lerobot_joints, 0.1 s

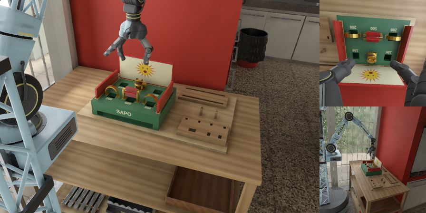R joints 15 24 1 110 0 44 -99, 654 -145 288, 3 0 -100, 8 100 0, 89, tips 0 -57 176, 30 125 157, 0 55 178, -30 125 157. Torso joints 576. Camera -403 -508 777, 81 18 -56, 24 -97 4
{"j1.pos": 14.9, "j2.pos": 23.9, "j3.pos": 1.3, "j4.pos": 110.1, "j5.pos": -0.1, "j6.pos": 44.3, "j7.pos": -99.2, "grip.pos": 58, "thumb_x.pos": 0.0, "thumb_y.pos": -57.2, "thumb_z.pos": 176.0, "index_x.pos": 30.3, "index_y.pos": 124.6, "index_z.pos": 157.1, "middle_x.pos": 0.0, "middle_y.pos": 55.1, "middle_z.pos": 177.9, "ring_x.pos": -30.3, "ring_y.pos": 124.5, "ring_z.pos": 157.2, "t1.pos": 575.5}

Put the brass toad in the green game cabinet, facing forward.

{"j1.pos": 15.1, "j2.pos": 21.1, "j3.pos": 1.2, "j4.pos": 112.4, "j5.pos": -0.3, "j6.pos": 46.3, "j7.pos": -98.8, "grip.pos": 59, "thumb_x.pos": 0.0, "thumb_y.pos": -57.7, "thumb_z.pos": 175.9, "index_x.pos": 30.3, "index_y.pos": 124.2, "index_z.pos": 158.0, "middle_x.pos": 0.0, "middle_y.pos": 55.8, "middle_z.pos": 177.8, "ring_x.pos": -30.3, "ring_y.pos": 124.1, "ring_z.pos": 158.1, "t1.pos": 575.5}
